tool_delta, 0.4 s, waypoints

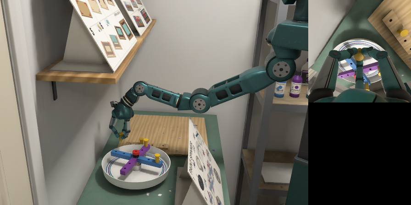R -142 728 1351, -10 99 -3, 99 10 14, 12, tips 0 -14 152, 11 6 152, -13 8 152. Base. Camera 869, 0 39 92, 100 -1 0

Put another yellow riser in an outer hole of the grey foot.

R436472494497496483488t500505498i492495496m507496496 B500500500
